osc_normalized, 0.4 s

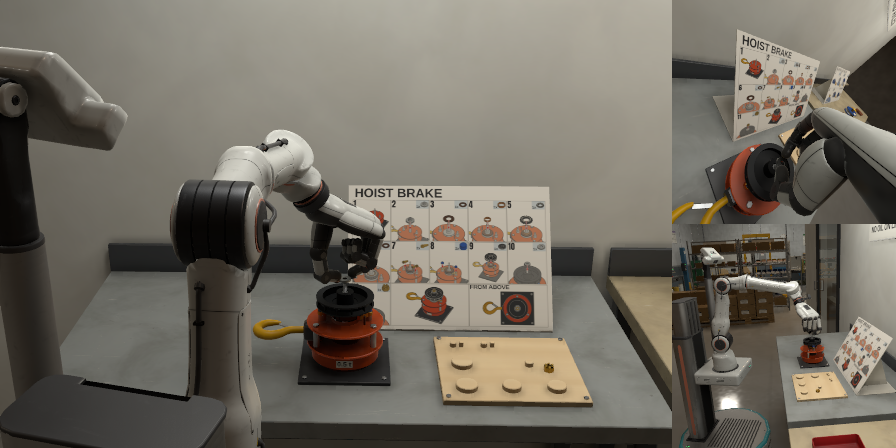R 626 -4 993, 0 0 -100, 72 -69 1, 6, tips 25 46 155, 26 84 157, 9 63 89, -15 60 80, -31 59 72. Base. Camera -734 -374 1648, 90 26 -36, 27 -96 0

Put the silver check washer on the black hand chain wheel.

[0.008, 0.000, -0.055, 0.009, -0.004, -0.002, 1.00, 0.000, 0.000, 0.000, 0.000, 0.000, 0.000, 0.000, 0.000, 0.000, 0.000, 0.000, 0.000, 0.000, 0.000, 0.000, 0.000, 0.000, 0.000]
